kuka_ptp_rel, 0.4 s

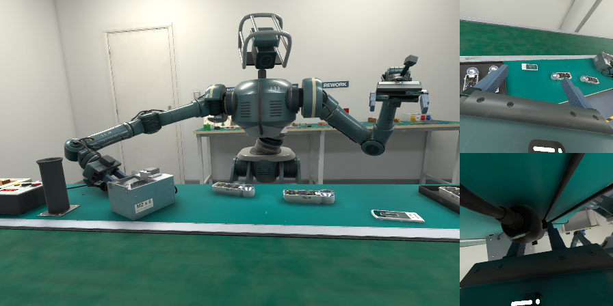R joints 70 51 -79 32 -43 100 -114, 508 -406 783, -4 81 -58, -100 -5 0, 40. L joints -3 48 54 130 -97 89 -1, 383 411 1002, 83 -28 -48, -28 -96 8, 110. Torso joints 267. Base. Camera 1145 102 1019, -96 -23 -19, -23 97 -4

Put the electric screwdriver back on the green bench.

R: PTP_REL {A1 -0.28, A2 -0.03, A3 0.11, A4 -0.07, A5 0.19, A6 -0.23, A7 -0.03}
R: GRIP(58.2)
L: PTP_REL {A1 0.03, A2 0.05, A3 -0.06, A4 0.01, A5 -0.02, A6 -0.02, A7 0.05}
